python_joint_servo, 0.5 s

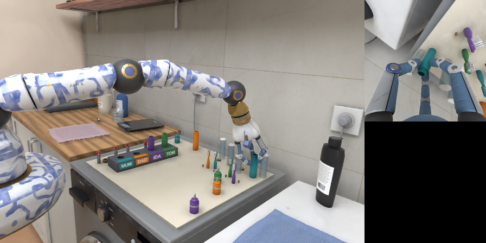R joints 15 73 -26 34 29 52 -129, 756 -284 79, 37 -15 -92, -9 98 -19, 23, tips 0 -19 147, 17 10 148, -17 10 147. Torso joints 584. Base. Camera -28 -754 441, 66 70 -26, 73 -68 3
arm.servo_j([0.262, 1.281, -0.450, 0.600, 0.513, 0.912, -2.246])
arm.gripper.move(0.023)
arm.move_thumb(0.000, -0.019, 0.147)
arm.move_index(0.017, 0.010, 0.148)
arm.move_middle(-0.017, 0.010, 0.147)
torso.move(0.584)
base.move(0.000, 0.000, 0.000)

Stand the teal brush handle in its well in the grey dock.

arm.gripper.move(0.005)
arm.move_thumb(0.000, -0.008, 0.142)
arm.move_index(0.002, 0.001, 0.139)
arm.move_middle(-0.003, 0.002, 0.139)
